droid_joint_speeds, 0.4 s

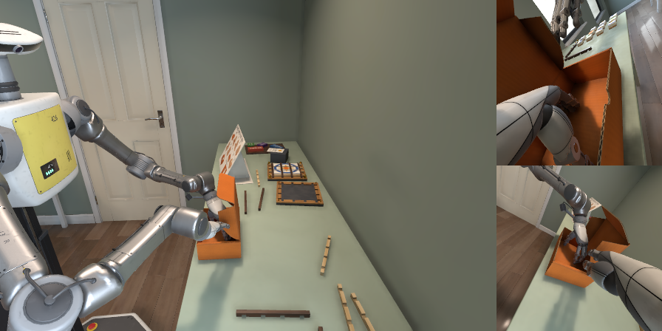R joints 38 42 -56 110 59 -52 -7, 567 -72 902, 2 7 -100, 34 94 7, 39, tips 30 105 101, 29 156 104, 2 165 111, -19 156 106. L joints 20 33 -37 97 48 -54 -16, 592 172 797, 3 -2 -100, -59 80 -3, 103, tips 9 8 133, 25 -113 135, 7 -109 136, -11 -113 131. Torso joints 835. Base. Camera 651 -824 1524, 7 92 -39, 100 -9 -2

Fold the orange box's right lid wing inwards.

[0.16, -0.27, -0.05, -0.24, -0.06, -0.05, 0.07, 0.62, 0.000, 0.000, 0.000, 0.001, -0.002, 0.001, 0.002, 0.002, -0.002, 0.000, 0.000, 0.000, 0.00, 0.00, 0.00, 0.00, 0.00, 0.00, 0.00, 0.04, 0.000, 0.000, 0.000, 0.000, 0.000, 0.000, -0.001, -0.009, -0.001, 0.000, 0.000, 0.000, 0.000, 0.000, 0.000, 0.000]
